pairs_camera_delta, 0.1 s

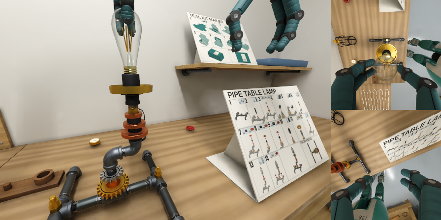R 193 -139 262, 0 96 27, 100 -1 2, 66, tips 0 -42 146, 12 41 147, -12 41 147. L -72 -165 230, 0 96 28, 31 27 -91, 46, tips 0 32 146, 12 -31 147, -12 -31 147. Base. Head -4 16. Camera 311, 0 -96 -28

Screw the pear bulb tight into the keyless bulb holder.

R: position x=+0 y=+0 z=+0 grip=+1 thumb thumb_x=+0 thumb_y=+0 thumb_z=+0 index index_x=+0 index_y=+0 index_z=+0 middle middle_x=+0 middle_y=+1 middle_z=+0 | L: position x=+0 y=+0 z=+0 rotation rx=+0.0 ry=+6.0 rz=+1.7 grip=-16 thumb thumb_x=+0 thumb_y=-12 thumb_z=-3 index index_x=+0 index_y=+9 index_z=-2 middle middle_x=+0 middle_y=+9 middle_z=-2 | base forward=+0 left=+0 turn_left=+0.0
